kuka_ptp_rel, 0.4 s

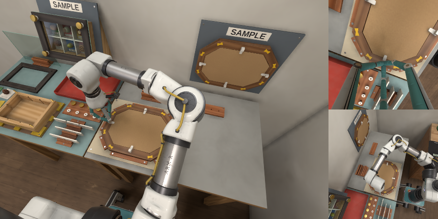R joints 128 10 -98 90 -67 87 84, 490 116 909, 0 0 -100, -99 12 0, 0, tips 0 -4 199, 5 4 200, -5 4 199. Torso joints 174. Base. Camera 186 -238 1583, 53 13 -84, 25 -97 1

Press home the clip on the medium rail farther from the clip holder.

PTP_REL {A1 0.52, A2 -0.06, A3 -1.15, A4 0.27, A5 0.58, A6 -1.13, A7 9.55}
